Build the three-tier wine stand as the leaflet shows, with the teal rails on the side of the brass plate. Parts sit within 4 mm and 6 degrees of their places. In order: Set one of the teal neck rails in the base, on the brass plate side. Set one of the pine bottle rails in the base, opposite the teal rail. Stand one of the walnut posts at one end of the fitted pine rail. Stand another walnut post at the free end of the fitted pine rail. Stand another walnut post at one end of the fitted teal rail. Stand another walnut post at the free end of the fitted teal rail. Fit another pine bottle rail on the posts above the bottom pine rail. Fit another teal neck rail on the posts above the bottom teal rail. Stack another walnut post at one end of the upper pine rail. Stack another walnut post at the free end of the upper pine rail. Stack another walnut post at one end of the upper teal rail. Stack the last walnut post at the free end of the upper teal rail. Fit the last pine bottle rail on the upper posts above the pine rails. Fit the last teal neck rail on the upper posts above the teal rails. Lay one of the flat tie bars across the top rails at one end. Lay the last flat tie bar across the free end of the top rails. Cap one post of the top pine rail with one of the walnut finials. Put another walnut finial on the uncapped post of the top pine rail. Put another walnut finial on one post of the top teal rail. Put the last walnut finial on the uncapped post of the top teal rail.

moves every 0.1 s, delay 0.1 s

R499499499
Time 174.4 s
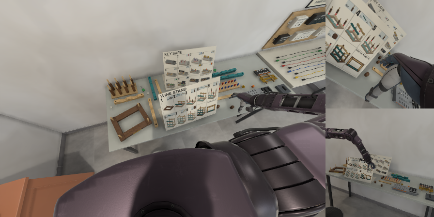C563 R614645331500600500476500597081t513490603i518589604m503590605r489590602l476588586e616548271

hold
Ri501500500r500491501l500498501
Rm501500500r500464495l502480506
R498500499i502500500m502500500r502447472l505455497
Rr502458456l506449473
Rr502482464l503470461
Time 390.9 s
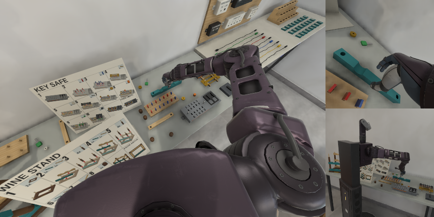C563 R511647370500600500448500585037t513514605i520564605m505564605r491534555l482532550e567561320

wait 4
R499498499
hold
hold
hold
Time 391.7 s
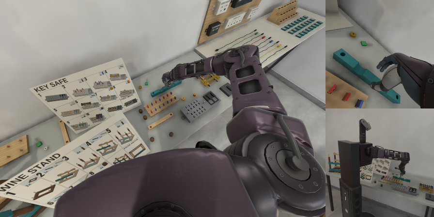C563 R511647370500600500448500585037t513514605i520564605m505564605r491534555l482532550e566561320

R500506499
R500513500501500499500t500501499i500501500
R500518500t500506499i500498500m500498500l500501500
R500518500t500503500i500497500
R500515499t500504500i500498500
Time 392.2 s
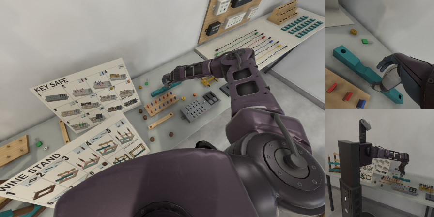C563 R511651371500600500448500585035t513516604i520564605m505563605r491534555l482532550e565565320

R499512499i500497500m500496500
R499509499t500503500i500496500m500496500
R499506499t500503500m500496500
Ri500496500m500496500
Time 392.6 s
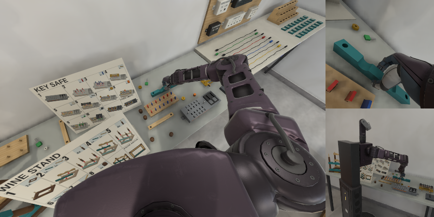C563 R511656371500600500447500585027t513520604i520560605m505559605r491534555l482533550e563569319

Rt499503500i500497500m500496500
Ri500497500m500498500
Rt500498500i500496500m500501500
Rt500502499i500499500m500498499
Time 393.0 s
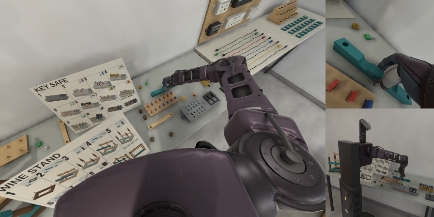C563 R511657371500600500448500585022t513522604i520556605m505556605r491534555l482533550e563570319

Rt501510498i500498500m500495499r500500499l501500499
Rt501516496i499495499m500493498r500500497l501500498
Rt501516495i499494498m500493497
Rt501516496i499492498m500491497l500500498
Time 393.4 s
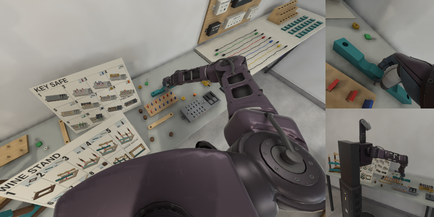C563 R511657371500600500448500585020t513524604i520556605m505556605r491534553l482533548e563570319

Rt501515496r500500498l500500498
Rr500500498
R500494499r500500498l501501498
R500486499
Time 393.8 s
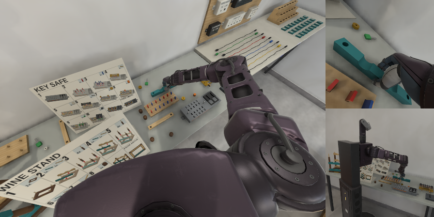C563 R511657371500600500448500585019t513524604i520555605m505555605r492534551l482533546e563570319

R496475497500501500500r500500498l500500498
R489465494e508475503
R481457490500502500500e505471504
R473454486500502500500r500501498l500501499e499470505
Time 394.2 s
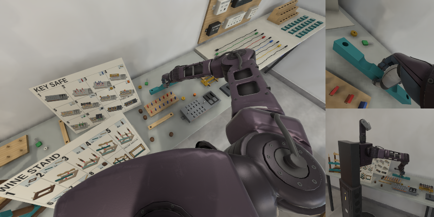C563 R509647369500600501448500586019t513523604i520555605m505555605r492534549l482534544e566564319

R467453483500503500500
R463454482500503500500
R462455482499504500500
R461456482499504500500
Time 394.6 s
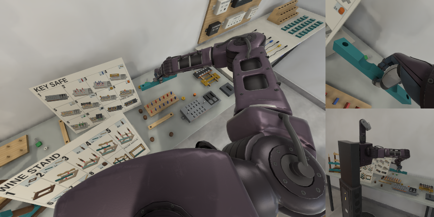C563 R497629364500600501452499588019t513523604i520555605m505555605r492535547l482535543e564554321

R459457482500505500500e473475506
R457458483500505500500e469474505
R456460484500506499500
R455461484499506499500
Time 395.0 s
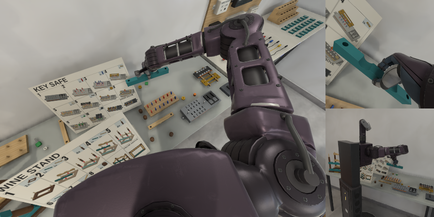C563 R482613357500600500458500591019t513523604i520555605m505555605r492535547l482535543e555544323

R455462485500506500500
R454463485500506500500
R454463485500507500500e456478494
R454462484500507500500
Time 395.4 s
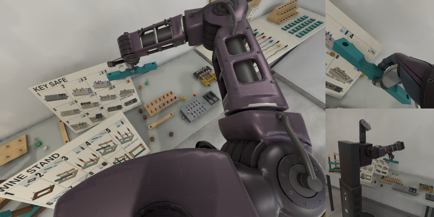C563 R464598352500600500466500594019t513523604i520555605m505555605r492535547l482535543e540537324

R455462485500506500500
R454462484500506500500e455479484
R457464485500505500500e457483483
R461466486501505500500e461489483
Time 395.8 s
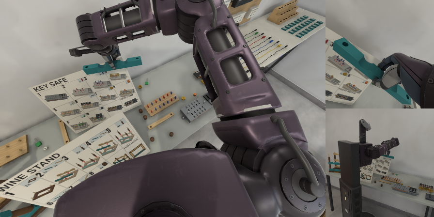C563 R447584346500600499474501597019t513523604i520555605m505555605r492535547l482535543e523529319

R468472488501504501500e469495486
R477479491e476494488
R486487494500501500500
R494493497500501500500
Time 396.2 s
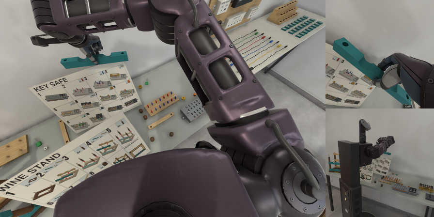C563 R436575342500600500479500598019t513523604i520555605m505555605r492535547l482535543e511526313

hold
hold
hold
hold
hold
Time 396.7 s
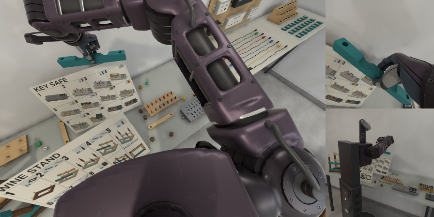C563 R435574342500600500479500598019t513523604i520555605m505555605r492535547l482535543e509525312

R500500499
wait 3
B498502503
B494507511
B487514523
B479522536
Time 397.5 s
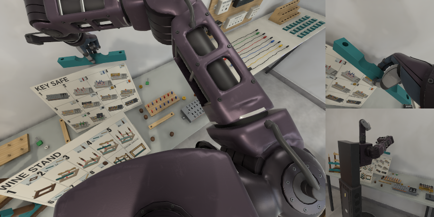C563 R435574342500600499479501598019t513523604i520555605m505555605r492535547l482535543e508525311

B472529548
B466534558
B461538566
Rt502515496r500501499l500501500 B457542572
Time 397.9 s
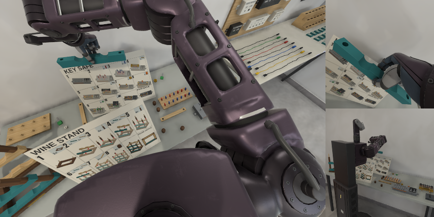C563 R435574341500600500479500598019t513523604i520555605m505555605r492535547l482535543e508525311

B454545577
B453546579
B452547581
B453545579
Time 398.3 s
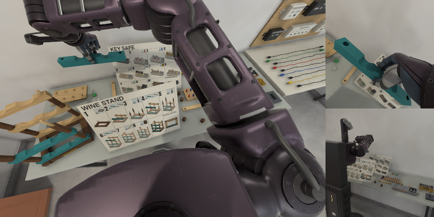C563 R435574342500600500479501598019t514523604i520555605m505555605r492536547l482535543e509525312

B455543575
B460540569
B465536560
B469531552
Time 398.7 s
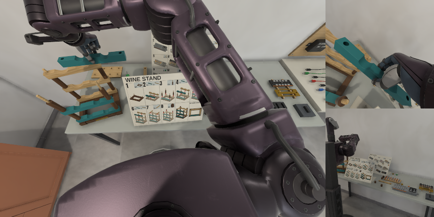C563 R436574342500600500479500598019t514523604i520555605m505555605r492536547l482535543e509525313

B476524541
B483517530
B491510517
hold
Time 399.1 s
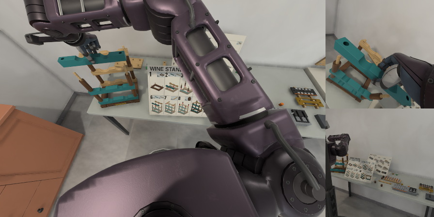C563 R436574342500600500479500598019t514523604i520555605m505555605r492536547l482535543e509525313

hold
hold
hold
hold
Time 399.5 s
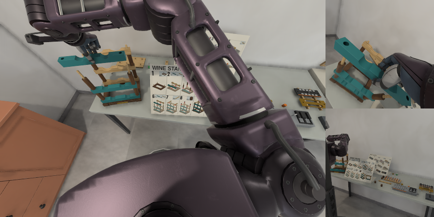C563 R435574342500600500479500598019t514523604i520555605m505555605r492536547l482535543e508525312

R500502500501498501500
R502505504501497501500
R503508506501500500500
R502509505500505499500
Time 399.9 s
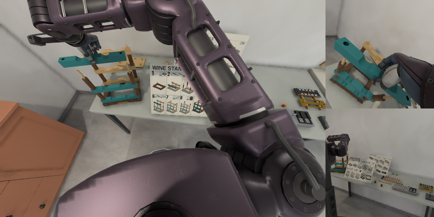C563 R436575343499600500477500597019t514523604i520555605m505555605r492536547l482535543e510526313

R500511501500505499500
R500513499t500515496
R501510499
R501506499
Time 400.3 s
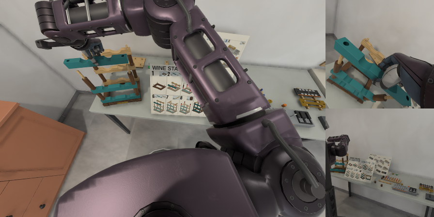C563 R436580344500600500482500598019t514523604i520555605m505555605r492536547l482535543e508528313

hold
hold
hold
hold
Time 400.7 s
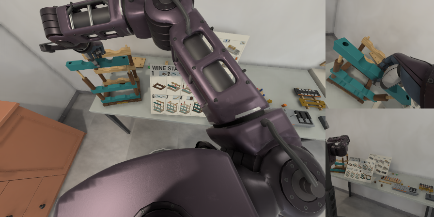C563 R436581345500600500482500598019t513523605i520555605m505555605r492536547l482535543e508529313

hold
R500503500499500499500
R500507500
R500509500499499499500
R499508499
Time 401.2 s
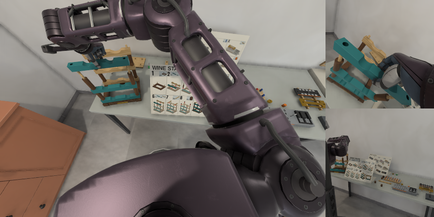C563 R436583345501600499482501598019t513523605i520555605m505555605r492536547l482535543e508530313

R500507499e501510503
R500506498e501511503
hold
hold
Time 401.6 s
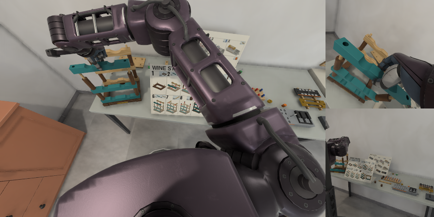C563 R436586345501600499481501598019t513523605i520555605m505555605r492536547l482535543e508534314

hold
R500504499
R500509499
R500512499
R500512499
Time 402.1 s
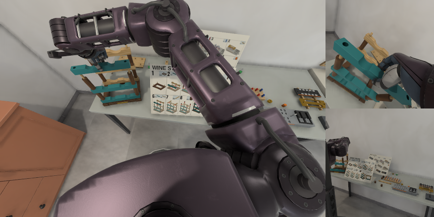C563 R436588345501600499481501598019t513523605i520555605m505555605r492536547l482535543e508535315

R500513498
R500513498
R500512498
R500511499
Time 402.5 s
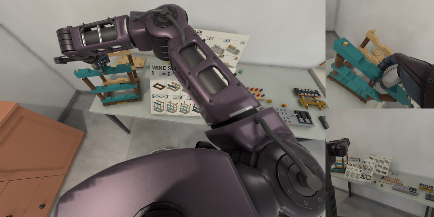C563 R436593345502600499481501598019t513523605i520555605m505555605r492536547l482535543e508538315

R500509499e502512502
R500505499t500512497i500495499m499494498e501511502
Rt500504499i500498499m500498499
Rt500499500i500501500m500501500
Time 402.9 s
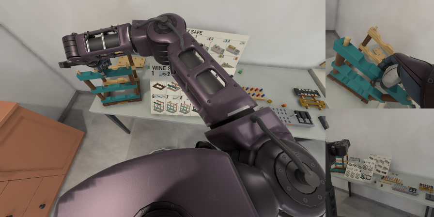C563 R436597345501600499481501598019t513523605i520555605m505555605r492536547l482535543e508542316

Rt500497500i500503500m500503500
Rt500495500i500505500m500505500
Rt500491500i500509500m500509500r500500503l500498502
R500500499t500494500i500506500m500506500r500499503l500499502
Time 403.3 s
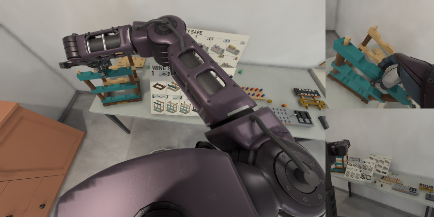C563 R436597345501600499481501598026t513520605i520558605m505558605r492536547l482535543e508542316

Rr500498506l500499503
Rr500500504
Rr500500503l501498503
Rr500500502l501498503
